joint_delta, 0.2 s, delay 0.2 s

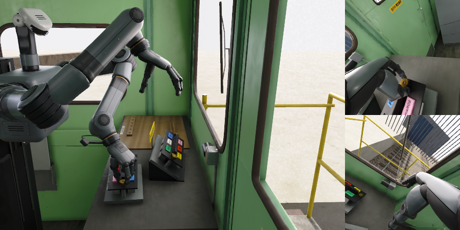R joints 80 65 -35 95 -107 99 -139, 561 -152 414, 0 0 -100, 100 0 0, 96, tips 17 -13 122, 29 106 123, 6 107 125, -18 107 121. L joints 106 22 -109 114 44 -54 109, 431 -179 86, 2 0 -100, -87 50 -1, 10, tips 18 -28 123, 25 -64 124, 6 -45 64, -14 -43 56. Torso joints 671. Base. Camera 655 -1095 639, -5 95 -31, 100 6 1

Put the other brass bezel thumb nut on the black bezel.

R496502500502500497500500 L499466517483549423573498t500501500i500499500m500500501r500500500 T502
